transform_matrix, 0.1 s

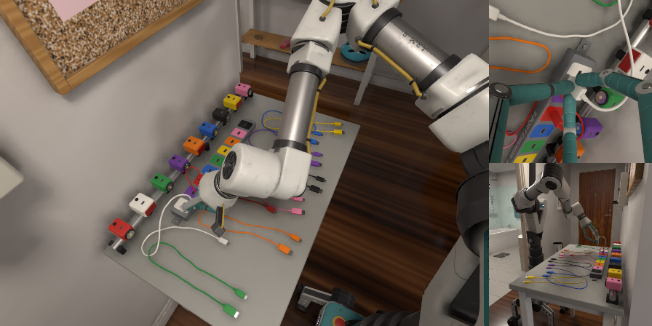R 566 -27 86, 55 -1 -84, 84 -1 55, 6, tips 0 -2 197, 13 6 198, -12 6 198. Base. Camera 277 201 681, 32 -53 -79, -88 -47 -4
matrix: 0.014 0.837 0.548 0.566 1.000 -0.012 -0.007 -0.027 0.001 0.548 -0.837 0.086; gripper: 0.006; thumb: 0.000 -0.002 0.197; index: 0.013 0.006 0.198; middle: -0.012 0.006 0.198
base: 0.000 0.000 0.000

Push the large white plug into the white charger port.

matrix: 0.010 0.766 0.643 0.574 1.000 -0.010 -0.004 -0.027 0.003 0.643 -0.766 0.055; gripper: 0.000; thumb: 0.000 0.000 0.197; index: -0.005 0.002 0.192; middle: 0.005 0.002 0.192
